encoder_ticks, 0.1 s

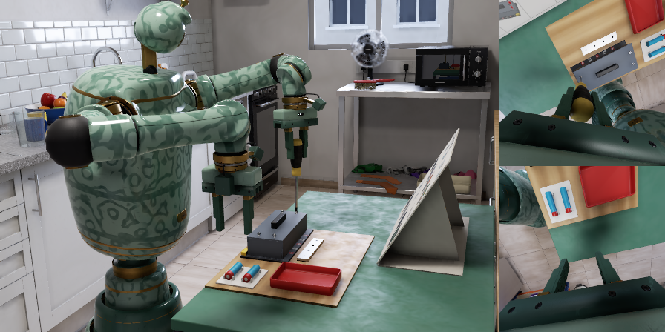R joints 117 73 -103 121 -119 109 -72, 417 -338 177, 0 1 -100, 99 -11 0, 50. L joints 117 33 -95 110 -109 102 1, 454 97 229, 4 -7 -100, -70 -72 2, 30. Torso joints 276. Base. Camera 768 -1375 568, -28 93 -24, 96 28 -3
3380,2876,871,3420,693,3286,1234,50,3376,2421,972,3298,811,3212,2054,30,276,0,0,2048

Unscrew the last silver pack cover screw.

3380,2875,871,3420,693,3286,1234,50,3362,2418,989,3306,767,3246,2377,19,276,0,0,2048
